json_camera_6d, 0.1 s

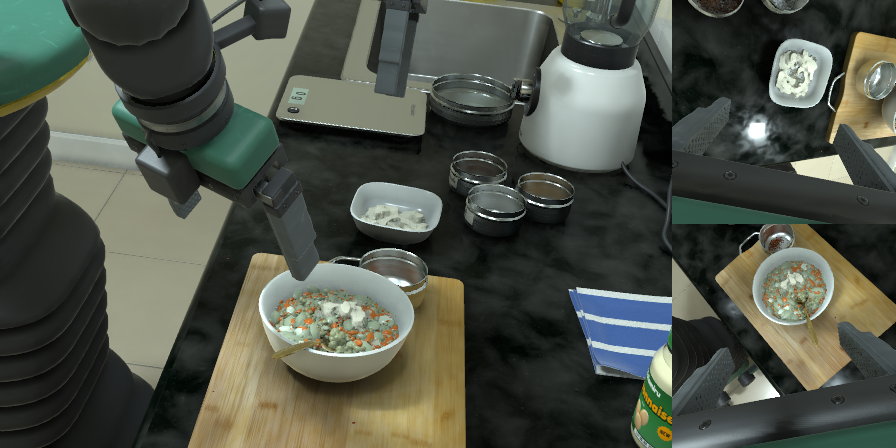R -74 4 758, 17 54 83, 81 40 -43, 110. L 68 -169 1179, -15 98 13, -16 11 -98, 110. Camera 615, 9 -85 -52
{"right": {"position": [-0.074, 0.004, 0.758], "rotation": [0.560, -0.741, 0.371, 0.812, 0.399, -0.426], "gripper": 0.110}, "left": {"position": [0.068, -0.169, 1.179], "rotation": [0.975, 0.173, -0.137, -0.157, 0.109, -0.982], "gripper": 0.110}}

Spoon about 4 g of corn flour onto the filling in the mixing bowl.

{"right": {"position": [-0.075, 0.000, 0.756], "rotation": [0.561, -0.740, 0.370, 0.812, 0.406, -0.419], "gripper": 0.110}, "left": {"position": [0.067, -0.175, 1.177], "rotation": [0.974, 0.180, -0.137, -0.157, 0.105, -0.982], "gripper": 0.110}}
